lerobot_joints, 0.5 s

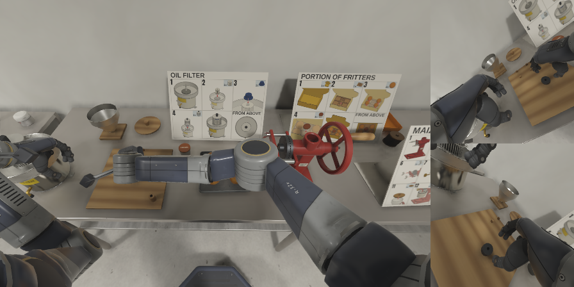R joints -30 70 -86 54 29 -58 71, 465 300 912, 11 10 -99, 87 47 14, 46, tips 15 16 124, 24 77 125, 6 78 125, -10 40 66, -21 39 60. L joints 50 35 1 106 30 -113 -32, 404 451 1022, 0 0 -100, -100 0 0, 38, tips 15 -20 124, 23 -73 126, 7 -74 125, -10 -40 66, -22 -39 60. Torso joints 620. Base. Head 0 50. Camera 111 4 1477, 64 0 -77, 0 -100 0
{"right_j1.pos": -29.6, "right_j2.pos": 70.2, "right_j3.pos": -85.6, "right_j4.pos": 53.7, "right_j5.pos": 29.4, "right_j6.pos": -58.4, "right_j7.pos": 71.4, "right_grip.pos": 48, "right_thumb_x.pos": 14.8, "right_thumb_y.pos": 16.4, "right_thumb_z.pos": 124.3, "right_index_x.pos": 23.6, "right_index_y.pos": 77.4, "right_index_z.pos": 125.4, "right_middle_x.pos": 6.2, "right_middle_y.pos": 77.5, "right_middle_z.pos": 125.3, "right_ring_x.pos": -9.6, "right_ring_y.pos": 40.2, "right_ring_z.pos": 66.3, "right_little_x.pos": -21.3, "right_little_y.pos": 39.0, "right_little_z.pos": 60.0, "left_j1.pos": 49.7, "left_j2.pos": 35.3, "left_j3.pos": 1.1, "left_j4.pos": 106.2, "left_j5.pos": 29.6, "left_j6.pos": -113.1, "left_j7.pos": -31.9, "left_grip.pos": 40, "left_thumb_x.pos": 15.3, "left_thumb_y.pos": -19.9, "left_thumb_z.pos": 124.4, "left_index_x.pos": 23.5, "left_index_y.pos": -73.0, "left_index_z.pos": 125.8, "left_middle_x.pos": 6.7, "left_middle_y.pos": -73.6, "left_middle_z.pos": 124.9, "left_ring_x.pos": -9.7, "left_ring_y.pos": -40.0, "left_ring_z.pos": 65.9, "left_little_x.pos": -21.5, "left_little_y.pos": -38.8, "left_little_z.pos": 59.9, "t1.pos": 620.5, "forward.pos": 0.0, "left.pos": 0.0, "turn_left.pos": 0.0, "pan.pos": 0.1, "tilt.pos": 49.9}

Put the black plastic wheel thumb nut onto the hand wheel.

{"right_j1.pos": -34.3, "right_j2.pos": 69.8, "right_j3.pos": -85.6, "right_j4.pos": 46.4, "right_j5.pos": 29.1, "right_j6.pos": -55.8, "right_j7.pos": 69.7, "right_grip.pos": 48, "right_thumb_x.pos": 15.0, "right_thumb_y.pos": 16.3, "right_thumb_z.pos": 124.3, "right_index_x.pos": 23.5, "right_index_y.pos": 76.8, "right_index_z.pos": 125.4, "right_middle_x.pos": 6.9, "right_middle_y.pos": 77.8, "right_middle_z.pos": 125.3, "right_ring_x.pos": -9.7, "right_ring_y.pos": 40.9, "right_ring_z.pos": 65.8, "right_little_x.pos": -21.1, "right_little_y.pos": 39.1, "right_little_z.pos": 60.1, "left_j1.pos": 49.7, "left_j2.pos": 35.3, "left_j3.pos": 1.2, "left_j4.pos": 106.2, "left_j5.pos": 29.7, "left_j6.pos": -113.1, "left_j7.pos": -32.0, "left_grip.pos": 40, "left_thumb_x.pos": 15.1, "left_thumb_y.pos": -19.9, "left_thumb_z.pos": 124.4, "left_index_x.pos": 23.5, "left_index_y.pos": -73.0, "left_index_z.pos": 125.8, "left_middle_x.pos": 6.8, "left_middle_y.pos": -73.2, "left_middle_z.pos": 125.4, "left_ring_x.pos": -9.8, "left_ring_y.pos": -40.0, "left_ring_z.pos": 65.1, "left_little_x.pos": -21.4, "left_little_y.pos": -38.7, "left_little_z.pos": 59.9, "t1.pos": 620.5, "forward.pos": 0.0, "left.pos": 0.0, "turn_left.pos": 0.0, "pan.pos": 0.1, "tilt.pos": 49.9}
